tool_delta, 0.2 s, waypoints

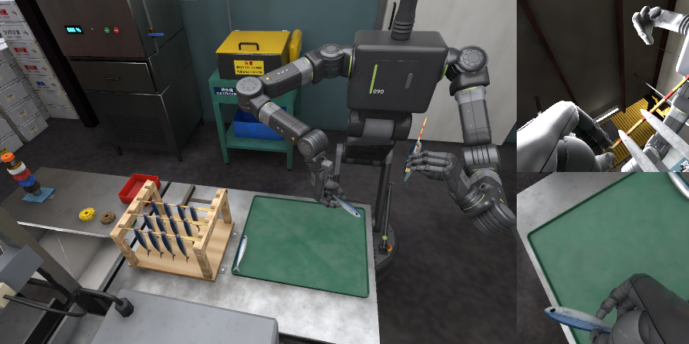R 217 750 649, 77 63 -7, -61 71 -35, 5, tips 15 33 124, 17 61 125, 7 45 62, -10 43 56, -22 41 51. L 377 544 596, -80 18 58, 6 98 -21, 0, tips 15 -39 124, 21 -54 126, 4 -51 125, -13 -48 122, -27 -49 109. Base. Camera 876, -4 68 73, 100 7 0

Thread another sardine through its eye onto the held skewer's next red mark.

R459392528554491483495t502520493i502480492m500500500r500500500l501499501 L500500499500500500501t500484494i500508497m500504498r500501499l500500500 B500501500
